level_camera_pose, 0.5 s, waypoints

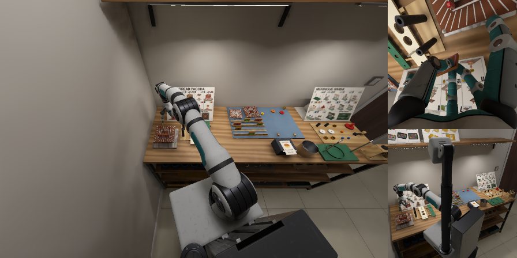R -170 756 734, 17 98 -5, -29 10 95, 4, tips 0 -9 146, 88 -29 145, 6 8 146, -6 8 147, -89 -29 145. Base. Camera 1761, 0 79 62, 100 0 0
R457689433517598495471510595004t500500500i500500500m500500500r500500500l500500500 B500500500

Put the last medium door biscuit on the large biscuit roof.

R440686420518598494488509599000t500518487m490487490r511485488
